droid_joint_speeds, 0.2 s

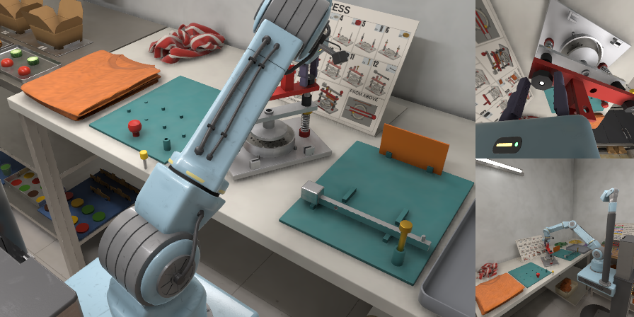R joints 6 48 37 69 -53 85 -90, 668 127 1031, 1 -1 -100, -99 -10 -1, 41. Torso joints 533. Base. Camera -248 -421 1580, 62 51 -59, 63 -78 -2

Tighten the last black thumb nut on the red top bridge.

[0.18, 0.09, 0.26, -0.02, -0.20, 0.10, -1.90, 0.43, 0.000, 0.000, 0.000, 0.00]
